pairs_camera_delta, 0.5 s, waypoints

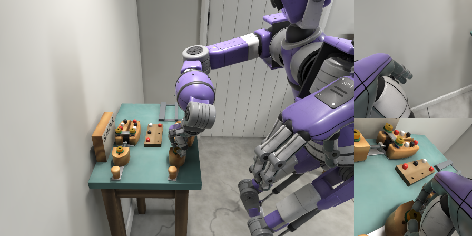R 2 115 825, 0 86 51, -43 -47 77, 5, tips 17 32 105, 19 60 108, 7 44 64, -10 42 57. L 172 68 353, 0 85 52, 99 -9 14, 96, tips 15 12 123, 21 -106 124, 4 -106 125, -13 -107 122. Base. Camera 573, 0 -85 -52

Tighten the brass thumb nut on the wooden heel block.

R: position x=+1 y=+3 z=+1 rotation rx=+0.2 ry=+53.9 rz=+32.7 grip=-5 thumb thumb_x=+3 thumb_y=+20 thumb_z=-11 index index_x=+3 index_y=-20 index_z=-13 middle middle_x=+0 middle_y=+1 middle_z=-1 ring ring_x=+0 ring_y=+0 ring_z=+0 | L: position x=-1 y=+0 z=+0 rotation rx=+0.1 ry=+0.0 rz=+0.0 | base forward=+0 left=+0 turn_left=+0.0
